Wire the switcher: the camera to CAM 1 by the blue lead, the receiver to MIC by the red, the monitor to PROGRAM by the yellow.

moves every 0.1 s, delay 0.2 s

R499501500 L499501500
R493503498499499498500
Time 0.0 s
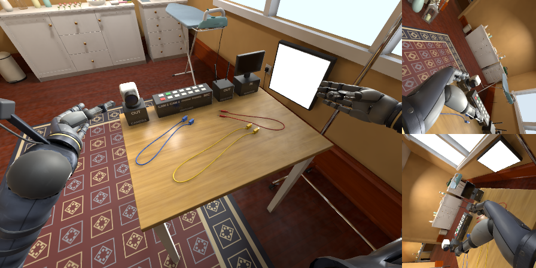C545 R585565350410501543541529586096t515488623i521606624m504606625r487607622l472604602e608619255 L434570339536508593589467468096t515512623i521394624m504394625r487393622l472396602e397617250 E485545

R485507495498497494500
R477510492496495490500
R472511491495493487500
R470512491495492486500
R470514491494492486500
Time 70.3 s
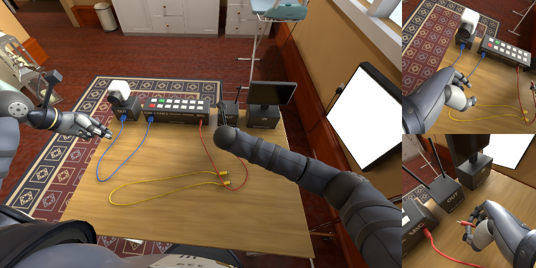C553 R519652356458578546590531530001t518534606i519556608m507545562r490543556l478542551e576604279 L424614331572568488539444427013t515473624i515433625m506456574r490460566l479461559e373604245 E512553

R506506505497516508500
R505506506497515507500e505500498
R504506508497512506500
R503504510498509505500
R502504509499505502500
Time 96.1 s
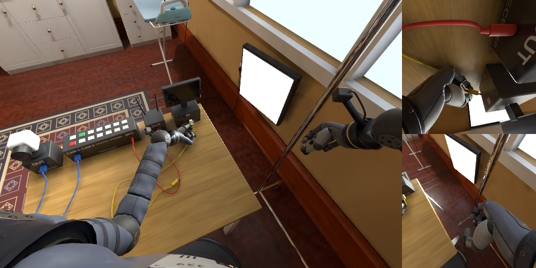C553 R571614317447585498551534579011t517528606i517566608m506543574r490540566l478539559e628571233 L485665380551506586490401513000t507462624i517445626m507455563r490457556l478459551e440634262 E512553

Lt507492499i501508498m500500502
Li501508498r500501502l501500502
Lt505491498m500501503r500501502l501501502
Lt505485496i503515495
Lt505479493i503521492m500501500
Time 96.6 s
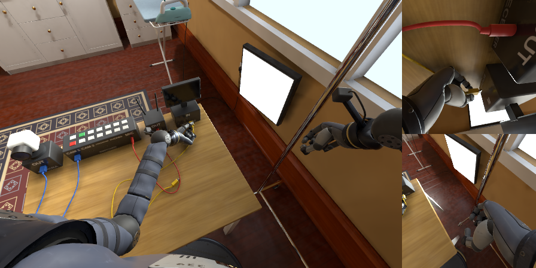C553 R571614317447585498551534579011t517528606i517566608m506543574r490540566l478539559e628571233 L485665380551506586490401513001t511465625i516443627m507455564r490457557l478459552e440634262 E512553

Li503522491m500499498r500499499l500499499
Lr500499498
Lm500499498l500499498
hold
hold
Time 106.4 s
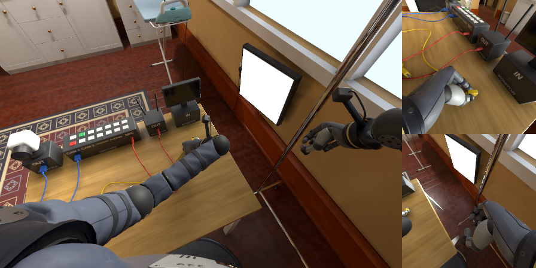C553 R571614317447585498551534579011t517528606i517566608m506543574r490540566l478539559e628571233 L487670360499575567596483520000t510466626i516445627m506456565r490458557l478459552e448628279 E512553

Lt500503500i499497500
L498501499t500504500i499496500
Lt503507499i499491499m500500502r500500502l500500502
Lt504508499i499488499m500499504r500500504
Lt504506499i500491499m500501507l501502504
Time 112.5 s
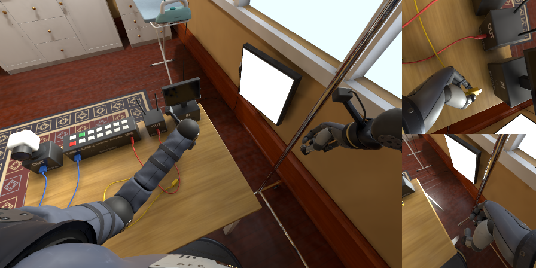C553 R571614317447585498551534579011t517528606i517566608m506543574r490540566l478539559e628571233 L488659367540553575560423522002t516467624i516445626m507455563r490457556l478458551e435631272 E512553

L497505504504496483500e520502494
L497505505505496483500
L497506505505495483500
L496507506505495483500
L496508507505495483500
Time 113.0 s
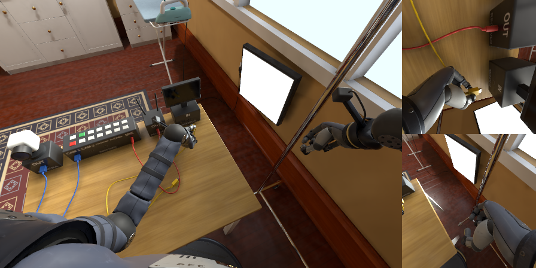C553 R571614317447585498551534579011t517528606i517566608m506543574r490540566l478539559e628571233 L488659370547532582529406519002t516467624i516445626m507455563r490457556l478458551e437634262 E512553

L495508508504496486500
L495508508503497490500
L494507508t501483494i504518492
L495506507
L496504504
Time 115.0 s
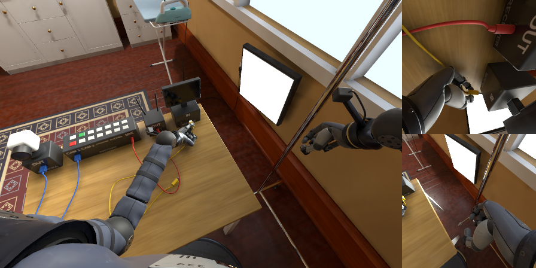C553 R571614317447585498551534579011t517528606i517566608m506543574r490540566l478539559e628571233 L486663377546512588501401513002t510467624i517446626m507455563r490457556l478458551e436635260 E512553

Lt504494499i501507498m500501504r500501503l501501503
Lr500501503
Li501506498m500500503l500501502
Lm500500503r500501502l500501502
Lt503495499
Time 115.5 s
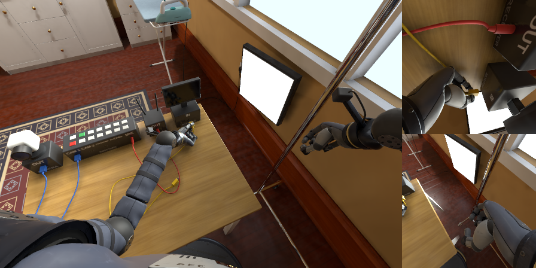C553 R571614317447585498551534579011t517528606i517566608m506543574r490540566l478539559e628571233 L486663377546512588501401513002t512468625i516445626m507456567r490458559l479459554e436635260 E512553

L498502500r500500502
Lm500500502l501500501
hold
hold
hold
hold
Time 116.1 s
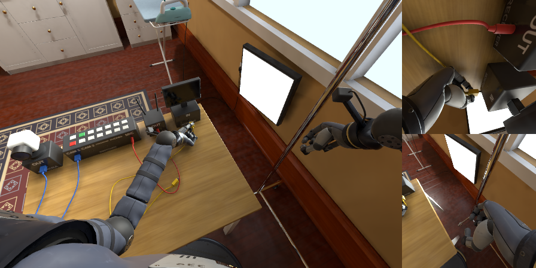C553 R571614317447585498551534579011t517528606i517566608m506543574r490540566l478539559e628571233 L486663377546512588501401513002t512467625i516445626m507457570r490459562l479460556e436635261 E512553

Li501506499
hold
hold
L497503501497499496500t503493499i501508498
L497505503495499493500t503489497i502512496m500500499r500500499l500500499
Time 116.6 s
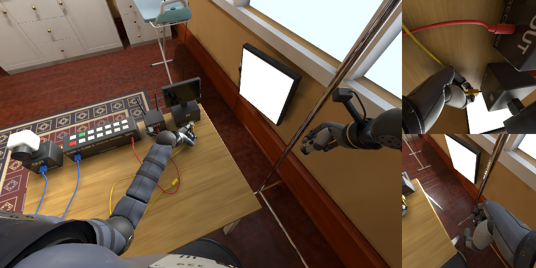C553 R571614317447585498551534579011t517528606i517566608m506543574r490540566l478539559e628571233 L486663377546512588501401513002t513467625i516444627m507457570r490459563l479460556e436635261 E512553

L496504505494499492500t503488497i502513496m500500497r500500497l500500498
L496503506493498492500i502513496
L496503506495499494500t503488497m500500497r500500497l501499498
L496502505m500500497r500499497l501499498
L496502502m500500497l500499498
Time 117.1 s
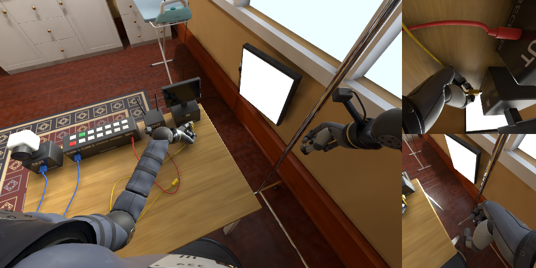C553 R571614317447585498551534579011t517528606i517566608m506543574r490540566l478539559e628571233 L485665380545515588488403522001t513467625i517446626m507457568r490459560l479460555e436634264 E512553

L498501501i501512496r500499498l500500498
Lm500499498r499499498l500499498
hold
L498502499
hold
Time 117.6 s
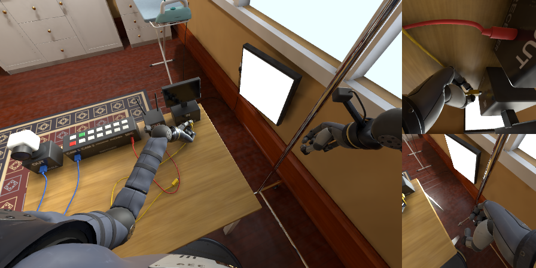C553 R571614317447585498551534579011t517528606i517566608m506543574r490540566l478539559e628571233 L484665381546515588487403523002t513468625i516447626m507456564r490457556l479459551e436633266 E512553

Lt503486496i502513496m500499499
L498502499501498498500t503485496
L498503500502497496500i502513495
L498503500502498496500
L498502501
L497502502
L496501503
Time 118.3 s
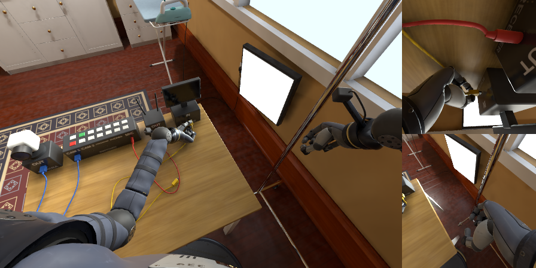C553 R571614317447585498551534579011t517528606i517566608m506543574r490540566l478539559e628571233 L484665382544511589483404520002t513468625i516446626m507455562r490457556l479458551e436634265 E512553

L496501503
L496500504
hold
hold
hold
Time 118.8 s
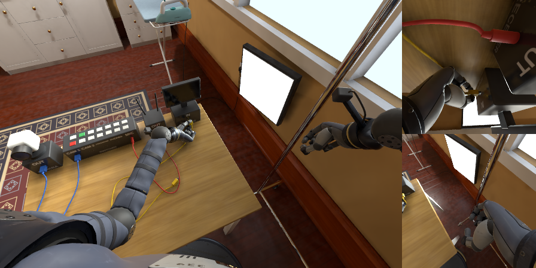C553 R571614317447585498551534579011t517528606i517566608m506543574r490540566l478539559e627571233 L483665383544511589483404520002t512467625i516446626m507455562r490457556l479458551e436633266 E512553

L497501503500499499500t505479493i504522492m500500501l500500501
L496501504501499498500t506469487i506531485r500500501
L496500505t507468486i507533483r500499500
L495499507t508467486i507533483
L495497508l500500499
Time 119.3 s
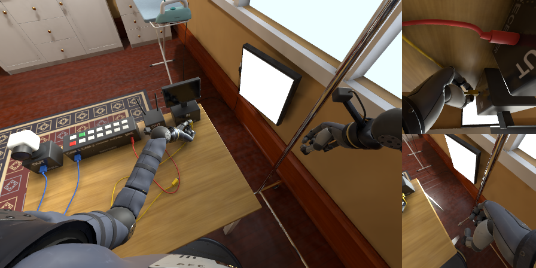C553 R571614317447585498551534579011t517528606i517566608m506543574r490540566l478539559e627571233 L483665383544510589481404520000t510466625i516447626m507455563r490457557l478458552e436633266 E512553

L494496509m500500499r500500499
L494496510
L494496511
L494496511
hold
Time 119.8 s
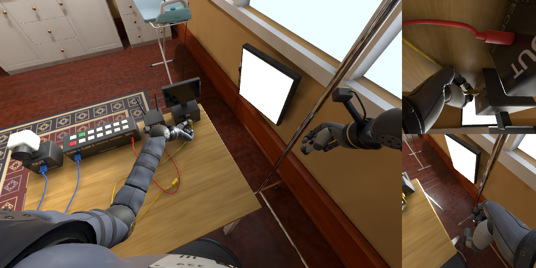C553 R571614318447585498551534579011t517528606i517566608m506543574r490540566l478539559e627571233 L483665385544511589481404521000t509464624i516445626m507455563r490457556l478458551e436633268 E512553

hold
hold
L498499503
L499501500
L500502499
L500502497
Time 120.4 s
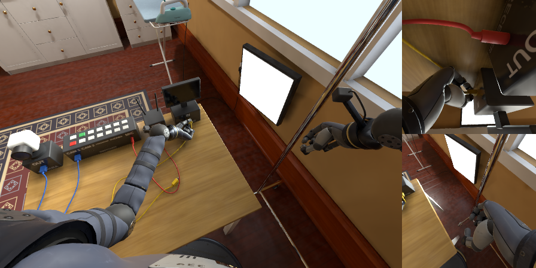C553 R571614317447585498551534579011t517528606i517566608m506543574r490540566l478539559e627571233 L482665385544510589481404521000t509464624i516445626m507455562r490457556l478458551e436633268 E512553

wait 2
L499502499
hold
Lt507476491i505524489m500501503r500501502l501500501
Lt505491497i501506496m500502507r500501504l501501503
Lt505502500i499493499m499500508r500503507l501502507
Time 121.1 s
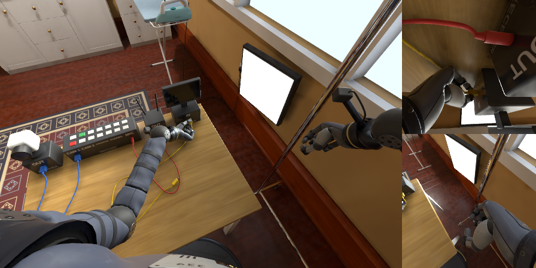C553 R571614317447585498551534579011t517528606i517566608m506543574r490540566l478539559e628571233 L483665385544510590481404519000t510465624i516446626m507455562r490457556l478458551e437633267 E512553

Lt505503500i499492499m499500510r500502508l500502504
L498502499t505503500i499492499m499499508
Lt504502500m500500506r500500502l500500502
Lt501501500i500498501r500500501
L498502498t500504500i500496501r500500501
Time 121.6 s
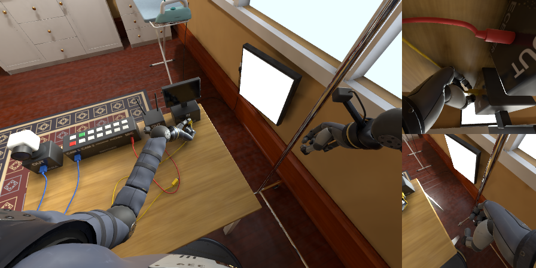C553 R571614317447585498551534579011t517528606i517566608m506543574r490540566l478539559e627571233 L483665385544509589481404519006t515468624i515439625m506457574r490460565l478461556e436633267 E512553

L496501494t499504500l501500502e507498505
L493500488e505500499
L488495480499500501500
L486490473498500504500
L489485475497500508500m500500498e516503490
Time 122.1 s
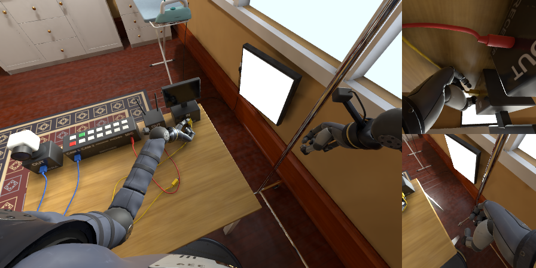C553 R571614317447585498551534579011t517528606i517566608m506543574r490540566l478539559e627571233 L482665382544510589481404520012t516473624i515434626m506456576r490460566l479461559e434633265 E512553

L492481480495500512500e529501498
L495481486495500512500e533500505
L498484490496499509500e530498509
L499488494498499506500e525497510
L498491496499500503500e521497511
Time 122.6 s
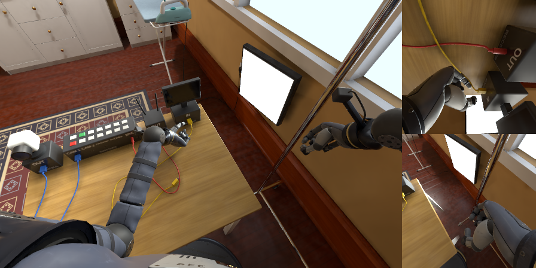C553 R571614317447585498551534579011t517528606i517566608m506543574r490540566l478539559e628571233 L477657370542523588497404526013t515473624i515434626m506456575r490460566l479461560e437635256 E512553

hold
hold
hold
hold
hold
L498498495501503503500
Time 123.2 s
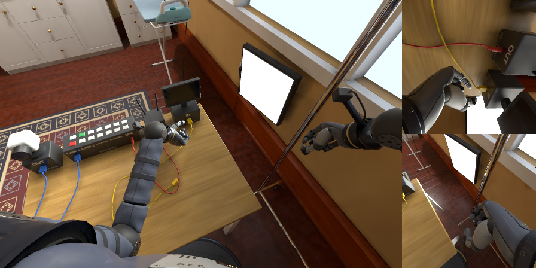C553 R571614317447585498551534579011t517528606i517566608m506543574r490540566l478539559e628571233 L477653369540527588503404529013t515473624i515434626m506456575r490460566l479461560e441635256 E512553

L497495490502506508500
L495495487504509511500
L495495486505510512500
L494496485504511513500
L494497483504511513500
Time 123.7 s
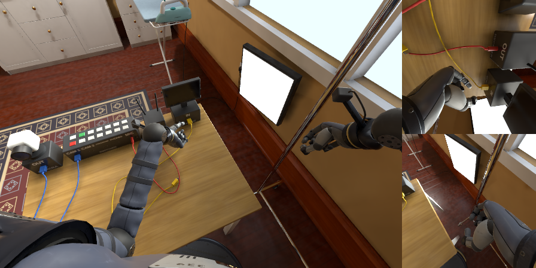C553 R571614317447585498551534579011t517528606i517566608m506543574r490540566l478539559e627571233 L477650364545529584518404523013t515473624i515434626m506456575r490460566l479461560e438636254 E512553

L494498481504511513500e492499502
L494499480504511513500e491499502
L493500479505511513500e493499500
L493501478505511513500e494499499
L493501477504511513500e494499500
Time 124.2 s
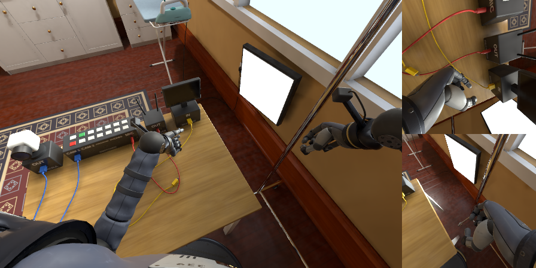C553 R571614317447585498551534579011t517528606i517566608m506543574r490540566l478539559e628571233 L475648354554535577545411509013t515473624i515434626m506456575r490460566l479461560e427635249 E512553

L493502476504511513500
L493503476505511513500e502501494
L493503475505511513500e508502490
L493504475504511513500
L493505475504510513500
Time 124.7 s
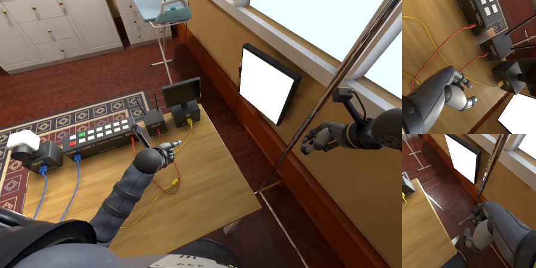C553 R571614317447585498551534579011t517528606i517566608m506543574r490540566l478539559e628571233 L472648341559543568567426489013t515473624i515434626m506456575r490460566l479461560e415633240 E512553

L493506475505510513500
L493506475505511513500
L493506476504511513500e497499501
L493507476504511513500e498499503
L493507477505511513500e500500502
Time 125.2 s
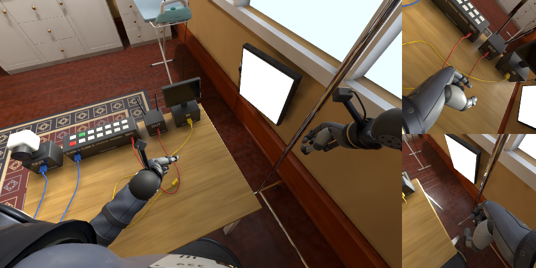C553 R571614317447585498551534579011t517528606i517566608m506543574r490540566l478539559e628571233 L470650327560553559579447468013t515473624i515434626m506456575r490460566l479461560e405629230 E512553

L494508478505510513500e502501502
L494508479505510513500
L494508480505511514500
L495509481504511514500
L495509482504510513500
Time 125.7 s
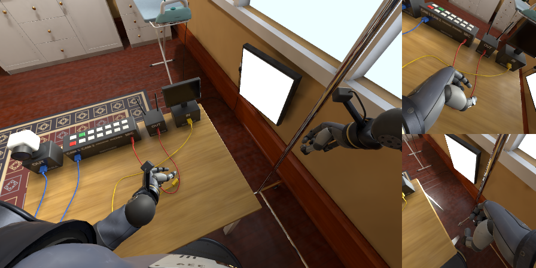C553 R571614317447585498551534579011t517528606i517566608m506543574r490540566l478539559e628571233 L468653315557564552580471448013t515473624i515434626m506456575r490460566l479461560e394621225 E512553

L496509484505510513500
L496510485505510513500
L497511487504508510500e511511506
L497512489502505506500
L498510493501502503500
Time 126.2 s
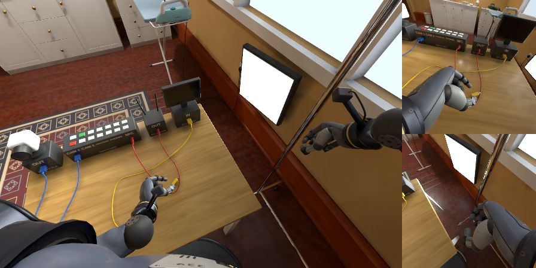C553 R571614317447585498551534579011t517528606i517566608m506543574r490540566l478539559e628571233 L467657306549573547572496431013t515473624i515434626m506456575r490460566l479461560e388616223 E512553

L498508495
hold
hold
hold
hold
hold
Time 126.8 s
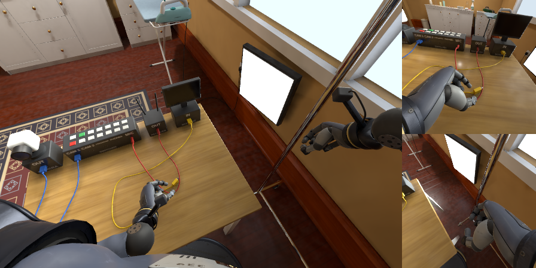C553 R571614317447585498551534579011t517528606i517566608m506543574r490540566l478539559e628571233 L467660304548575546570500428013t515473624i515434626m506456575r490460566l479461560e386615223 E512553

L496502499
hold
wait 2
L500506507500495500500t500499500i500501500
L503510514500490500500
L504515516501488500500
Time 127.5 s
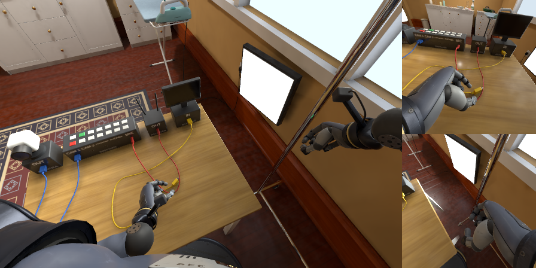C553 R572614317447585498551534579011t517528606i517566608m506543574r490540566l478539559e628571233 L467660304547575547570500429013t515473624i515434626m506456575r490460566l479461560e386615223 E512553

L503519515501488500500
L501521509500492500500e538523510
L499519503
L497514500
L497508500
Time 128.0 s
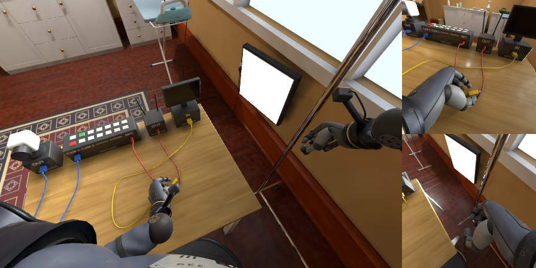C553 R571614317447585498551534579011t517528606i517566608m506543574r490540566l478539559e627571233 L469669312538574555582500443012t516472624i516435626m506456575r490460566l479461560e400625223 E512553

hold
hold
Lt499496500i500505500
L498502499t499495500
Li500506500
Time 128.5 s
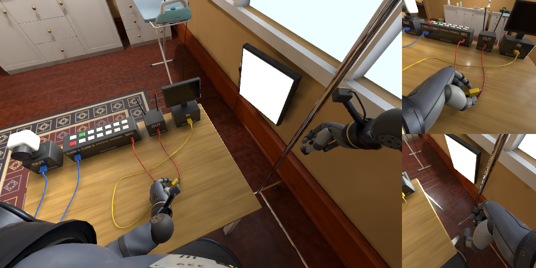C553 R571614317447585498551534579011t517528606i517566608m506543574r490540566l478539559e627571233 L469671312538574555582500442012t516472624i516435626m506456575r490460566l479461560e401625224 E512553

Lt500495500i500506500
Lt500495500i500506500
Lt500495500i501506500
Lt500496499i501506499
Lt501491497i502510496m500500498r500500498l500500498
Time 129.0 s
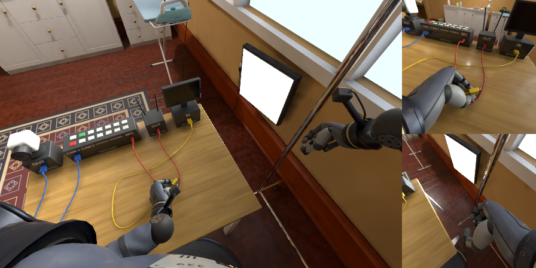C553 R571614317447585498551534579011t517528606i517566608m506543574r490540566l478539559e628571233 L469671312538574555582500442002t515466625i516442626m506456575r490460566l479461560e401625224 E512553

Lt501487496i502514495m500500497r500500497
Li502513495m500500497l501500497
Lt501486496i502514495m500500497r500500497
Lm500500497r500500497l501499498
Lm500500497l500500498
Lm500500497r500500497l500500498
